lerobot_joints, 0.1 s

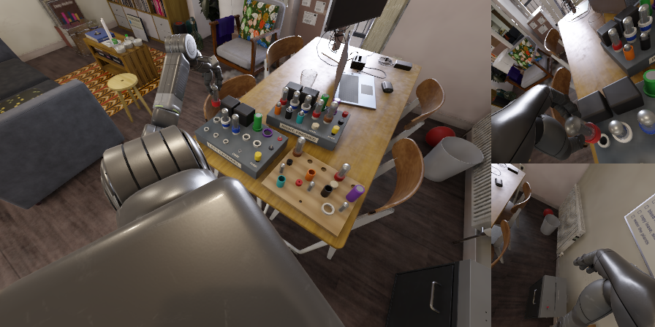R joints 114 38 -75 77 -102 94 -143, 553 -227 1336, 0 0 -100, 100 0 0, 96, tips 15 -12 123, 21 106 124, 4 106 125, -13 107 122, -28 104 102. L joints -1 49 53 80 44 -83 -16, 298 726 982, 0 -1 -100, -88 -48 0, 23, tips 15 -27 124, 24 -65 126, 6 -65 125, -10 -43 56, -22 -42 51. Torso joints 370. Base. Head 58 54. Camera 31 64 1452, 31 49 -82, 85 -53 0
{"right_j1.pos": 113.9, "right_j2.pos": 38.1, "right_j3.pos": -75.0, "right_j4.pos": 76.7, "right_j5.pos": -101.8, "right_j6.pos": 94.0, "right_j7.pos": -143.2, "right_grip.pos": 100, "right_thumb_x.pos": 14.9, "right_thumb_y.pos": -12.0, "right_thumb_z.pos": 123.1, "right_index_x.pos": 21.1, "right_index_y.pos": 105.6, "right_index_z.pos": 124.2, "right_middle_x.pos": 3.9, "right_middle_y.pos": 106.3, "right_middle_z.pos": 125.3, "right_ring_x.pos": -12.5, "right_ring_y.pos": 106.7, "right_ring_z.pos": 121.6, "right_little_x.pos": -28.1, "right_little_y.pos": 104.4, "right_little_z.pos": 102.2, "left_j1.pos": -1.2, "left_j2.pos": 49.4, "left_j3.pos": 53.1, "left_j4.pos": 80.3, "left_j5.pos": 43.8, "left_j6.pos": -83.1, "left_j7.pos": -15.6, "left_grip.pos": 24, "left_thumb_x.pos": 14.5, "left_thumb_y.pos": -26.9, "left_thumb_z.pos": 124.0, "left_index_x.pos": 24.3, "left_index_y.pos": -64.7, "left_index_z.pos": 125.6, "left_middle_x.pos": 6.0, "left_middle_y.pos": -65.1, "left_middle_z.pos": 125.0, "left_ring_x.pos": -10.4, "left_ring_y.pos": -42.8, "left_ring_z.pos": 55.8, "left_little_x.pos": -21.9, "left_little_y.pos": -41.8, "left_little_z.pos": 50.9, "t1.pos": 370.1, "forward.pos": 0.0, "left.pos": 0.0, "turn_left.pos": 0.0, "pan.pos": 57.8, "tilt.pos": 54.4}

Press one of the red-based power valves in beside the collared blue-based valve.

{"right_j1.pos": 113.9, "right_j2.pos": 38.1, "right_j3.pos": -75.0, "right_j4.pos": 76.7, "right_j5.pos": -101.8, "right_j6.pos": 94.0, "right_j7.pos": -143.2, "right_grip.pos": 100, "right_thumb_x.pos": 14.9, "right_thumb_y.pos": -12.0, "right_thumb_z.pos": 123.1, "right_index_x.pos": 21.1, "right_index_y.pos": 105.6, "right_index_z.pos": 124.3, "right_middle_x.pos": 3.9, "right_middle_y.pos": 106.3, "right_middle_z.pos": 125.3, "right_ring_x.pos": -12.6, "right_ring_y.pos": 106.7, "right_ring_z.pos": 121.6, "right_little_x.pos": -28.2, "right_little_y.pos": 104.3, "right_little_z.pos": 102.2, "left_j1.pos": -2.0, "left_j2.pos": 46.7, "left_j3.pos": 52.6, "left_j4.pos": 76.1, "left_j5.pos": 42.5, "left_j6.pos": -77.1, "left_j7.pos": -18.8, "left_grip.pos": 8, "left_thumb_x.pos": 16.5, "left_thumb_y.pos": -47.4, "left_thumb_z.pos": 118.0, "left_index_x.pos": 22.6, "left_index_y.pos": -54.4, "left_index_z.pos": 122.4, "left_middle_x.pos": 5.8, "left_middle_y.pos": -55.7, "left_middle_z.pos": 121.3, "left_ring_x.pos": -10.5, "left_ring_y.pos": -42.4, "left_ring_z.pos": 55.9, "left_little_x.pos": -21.5, "left_little_y.pos": -41.7, "left_little_z.pos": 50.8, "t1.pos": 370.1, "forward.pos": 0.1, "left.pos": 0.0, "turn_left.pos": 0.0, "pan.pos": 57.7, "tilt.pos": 54.4}
